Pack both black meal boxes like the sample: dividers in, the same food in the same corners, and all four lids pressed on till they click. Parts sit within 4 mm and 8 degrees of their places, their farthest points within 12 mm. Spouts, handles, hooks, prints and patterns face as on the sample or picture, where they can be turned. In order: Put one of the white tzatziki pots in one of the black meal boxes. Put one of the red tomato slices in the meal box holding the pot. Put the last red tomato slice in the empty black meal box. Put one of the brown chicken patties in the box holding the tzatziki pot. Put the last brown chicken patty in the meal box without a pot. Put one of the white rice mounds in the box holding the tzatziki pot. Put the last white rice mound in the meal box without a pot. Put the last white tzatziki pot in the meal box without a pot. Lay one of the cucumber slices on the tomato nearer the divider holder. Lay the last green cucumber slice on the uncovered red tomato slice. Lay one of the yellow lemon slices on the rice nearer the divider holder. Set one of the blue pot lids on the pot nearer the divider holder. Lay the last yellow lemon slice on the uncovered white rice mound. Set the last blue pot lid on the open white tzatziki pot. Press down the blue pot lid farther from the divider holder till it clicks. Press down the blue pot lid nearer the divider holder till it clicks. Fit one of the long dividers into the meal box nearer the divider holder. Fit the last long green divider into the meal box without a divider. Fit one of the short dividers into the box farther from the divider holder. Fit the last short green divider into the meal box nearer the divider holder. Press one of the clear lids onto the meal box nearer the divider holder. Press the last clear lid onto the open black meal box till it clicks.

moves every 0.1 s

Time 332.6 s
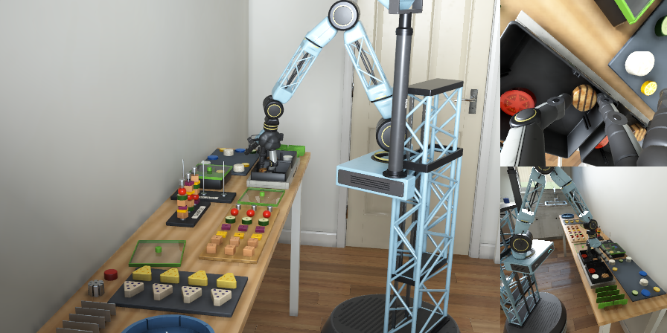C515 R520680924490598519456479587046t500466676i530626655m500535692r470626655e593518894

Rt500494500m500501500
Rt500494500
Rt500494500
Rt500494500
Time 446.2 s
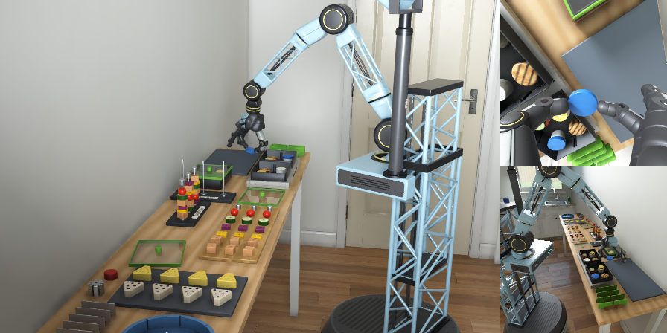C515 R506668949496599513434487574044t500465658i530606671m500532659r470605671e588522905

R528501473501536502500
R526500474501535502500
R526500474501535501500
R525501474502535500500
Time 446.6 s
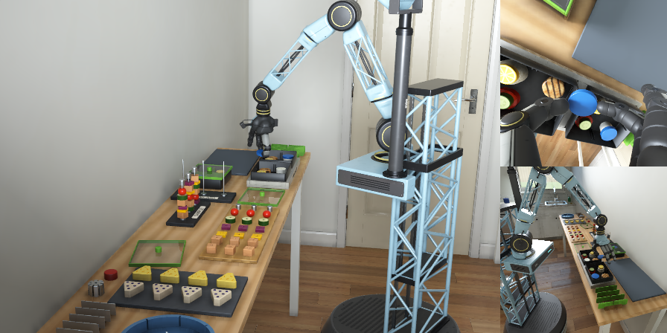C515 R518668938500599516483484597044t500465658i530606671m500532659r470605671e593518893

R525501474502535500500
R526500474502535500500
R526500475502535500500
R525501475503535500500
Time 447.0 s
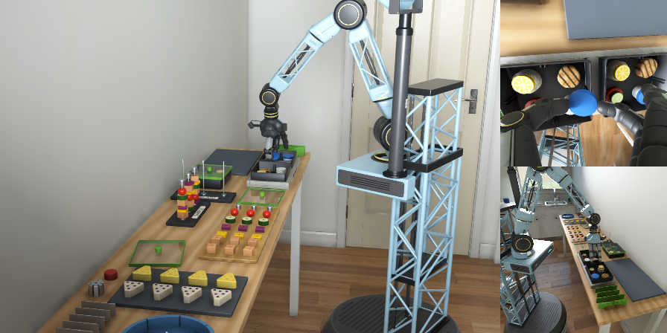C515 R530668927508598517535481592044t500465658i530606671m500532659r470605671e598516885

R524502476503534499500
R519505481502527499500
R512510488501517499500
R506510494500509499500
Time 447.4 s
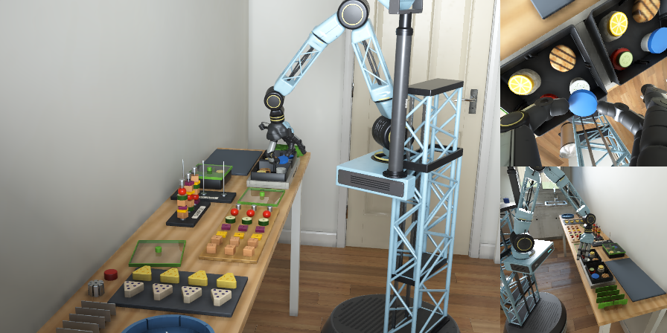C515 R538670919515597516568478569044t500465658i530606671m500532659r470605671e599515880

hold
hold
hold
hold
hold
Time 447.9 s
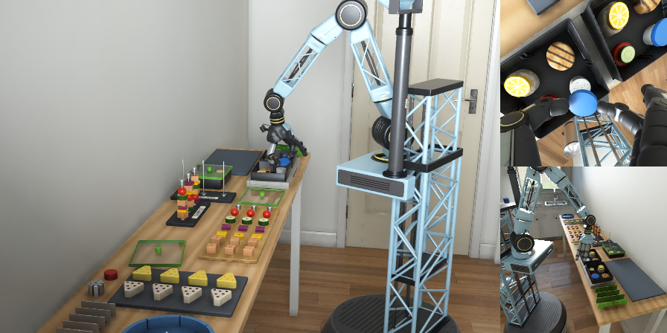C515 R539671918516597516570477567044t500465658i530606671m500532659r470605671e598516880

R498504504
R495509507
R494513507
R497515505
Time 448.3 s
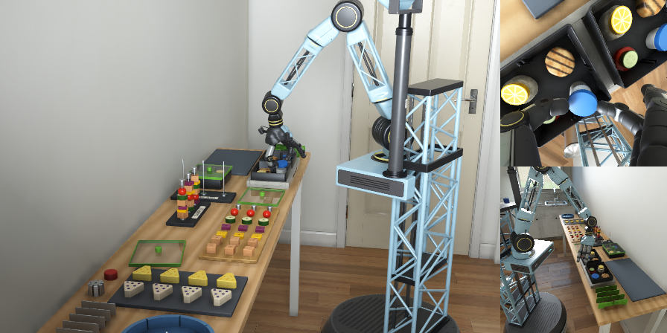C515 R537675920517597516570477568044t500465658i530606671m500532659r470605671e593518880

R499513502
R500509501
R500505500
hold
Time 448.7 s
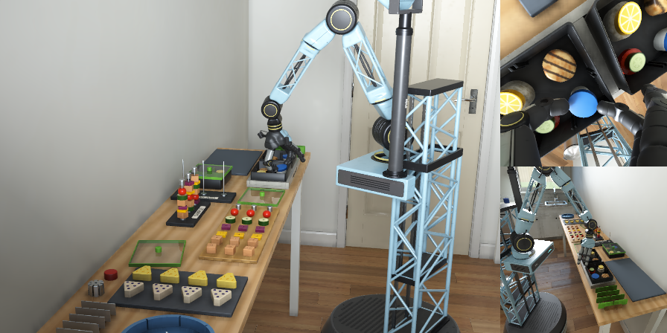C515 R537679921517597516570477568044t500465657i530607670m500532659r470605671e589520880

hold
hold
Rt500500501m500498499
R501500500t500500501i500499500m500499500
Rt500499500i500499500m500501500
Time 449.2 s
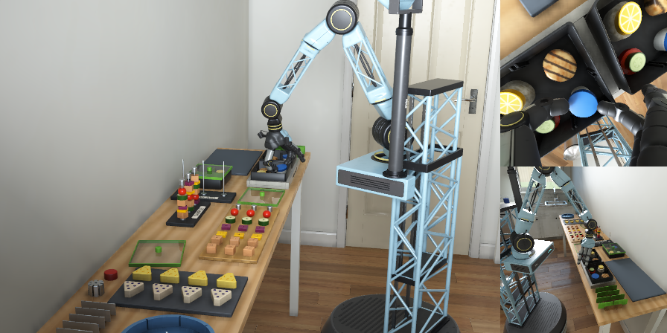C515 R537679921516597516570477568045t500464657i530606670m500532659r470605671e589520880

Ri500501500
Rt500498499i500500501m500501500
Rt500498500i500500501m500502501
Rt500497502i500499500m500504505
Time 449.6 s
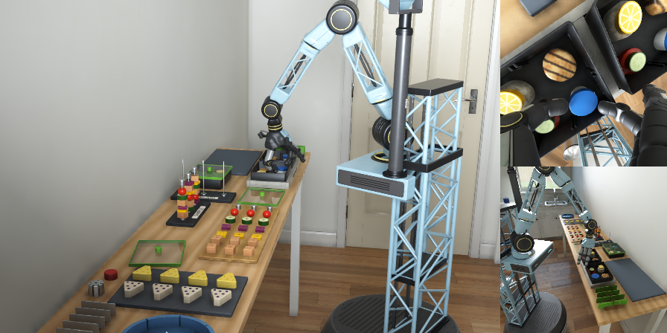C515 R537679921516597516570477568048t500463657i530608670m500534660r470605671e589520880

Ri500502499m500503504
Ri500501499m500501502
Rt500499501i500498500
Rt500500501i500506495r500510494
R500499501t500500502i500506496r500511493
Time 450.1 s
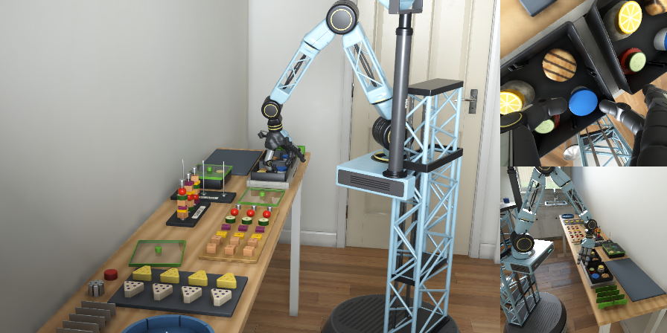C515 R537679921516597516570477568053t500461660i530609669m500537664r470607669e589520880

Ri500510493r500510493
Ri500509494r500509494
Ri500508494r500508494
Ri500506495r500505496
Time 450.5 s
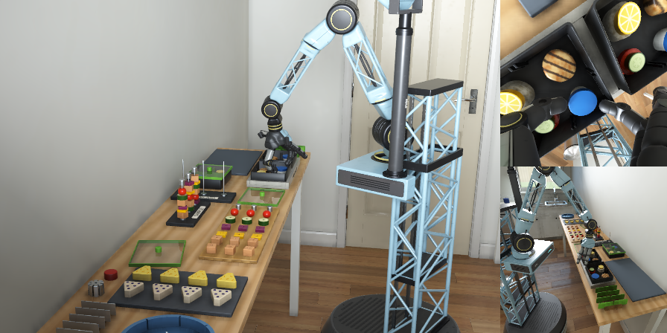C515 R537679921516597516570477568053t500461661i530621660m500537664r470622660e589519880

Rr500502498
R500496499r500505496
R500488499i500501499
R500480500i500501499r500503497
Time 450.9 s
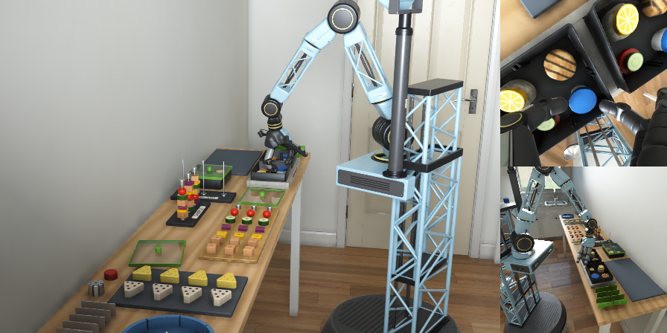C515 R537676921516597516570477568052t500461661i530624658m500537664r470624658e592518880

R500473500
R500472500
R501478500
R500487500
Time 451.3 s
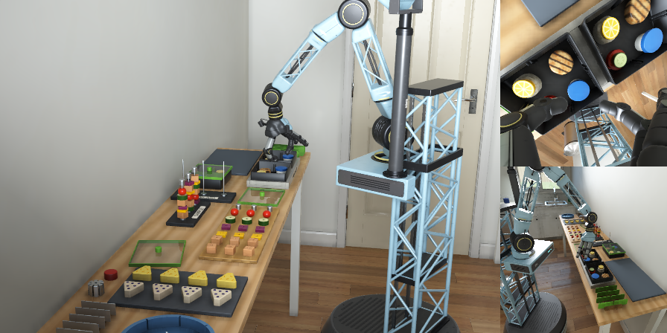C515 R537666921516597516570478568052t500461661i530625657m500537664r470625657e601515881

R499494500500500500500
hold
hold
hold
Rt500498502i500498501m500502502r500498501
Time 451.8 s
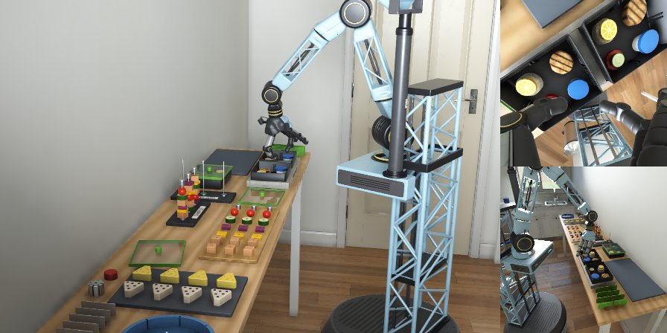C515 R537664921516597516570478568053t500461661i530624657m500537664r470625657e602514881

Rt500486511i500491508m500514510r500490508
Rt500467517i500479515m500533516r500479515
Rt500456513i500471518m500545512r500472518
Rt500463504i500475513m500537503r500476513
